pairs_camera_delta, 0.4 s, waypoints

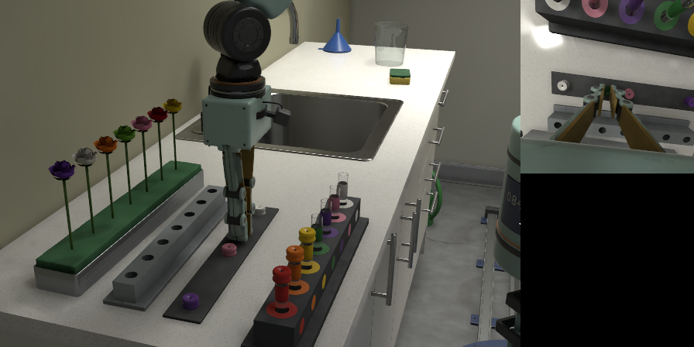R -35 90 1183, 1 93 37, -31 36 -88, 13. Base. Camera 562, 0 -93 -38

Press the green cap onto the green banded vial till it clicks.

position x=+1 y=-15 z=-9 grip=-6 | base forward=+0 left=+0 turn_left=+0.0
